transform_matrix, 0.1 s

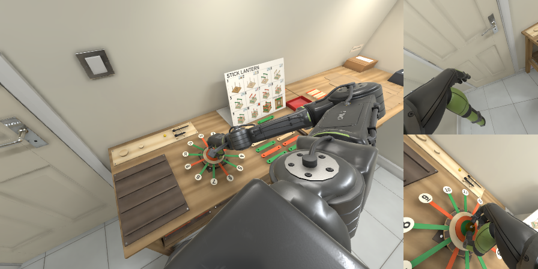R 342 -357 36, 0 1 -100, 99 -15 0, 11, tips 18 29 106, 17 65 108, 6 44 65, -10 42 57, -22 41 52. L 324 493 344, 0 0 -100, -100 0 0, 96, tips 15 12 123, 21 -106 124, 4 -106 125, -13 -107 122, -28 -104 102. Base. Head -41 48. Camera 80 -51 607, 50 -44 -74, -66 -75 0
right matrix: 0.146 0.989 0.000 0.342 0.989 -0.146 0.005 -0.357 0.005 -0.001 -1.000 0.036; gripper: 0.011; thumb: 0.018 0.029 0.106; index: 0.017 0.065 0.108; middle: 0.006 0.044 0.065; ring: -0.010 0.042 0.057; little: -0.022 0.041 0.052
left matrix: -0.001 -1.000 -0.001 0.324 -1.000 0.001 -0.001 0.493 0.001 0.001 -1.000 0.344; gripper: 0.096; thumb: 0.015 0.012 0.123; index: 0.021 -0.106 0.124; middle: 0.004 -0.106 0.125; ring: -0.013 -0.107 0.122; little: -0.028 -0.104 0.102
base: 0.000 0.000 0.000
head: -0.717 0.837

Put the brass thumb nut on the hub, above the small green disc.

right matrix: 0.551 0.835 0.002 0.341 0.835 -0.551 0.005 -0.356 0.005 -0.001 -1.000 0.035; gripper: 0.007; thumb: 0.017 0.030 0.105; index: 0.019 0.060 0.106; ring: -0.011 0.042 0.057; little: -0.021 0.041 0.052
left matrix: -0.001 -1.000 -0.002 0.324 -1.000 0.001 -0.002 0.493 0.002 0.002 -1.000 0.344
